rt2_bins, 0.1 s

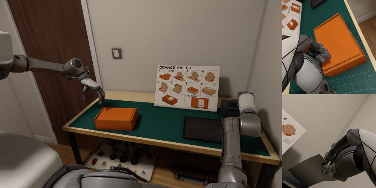R 843 -613 1000, 89 -17 -43, 43 2 90, 0, tips 18 46 133, 25 59 135, 6 57 136, -11 53 130. L 704 218 996, -5 17 -99, -26 95 17, 81, tips 11 -2 134, 25 -100 136, 7 -100 135, -11 -101 132. Base. Camera -42 -355 1419, 86 30 -41, 29 -95 -7

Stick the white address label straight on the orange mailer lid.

0 121 126 146 127 115 125 255 128 128 128 128 127 128 128 128 128 128 128 128 128 128 128 128 128 128 56 128 128 128 128 128 128 128 128 128 128 128 128 128 128 128
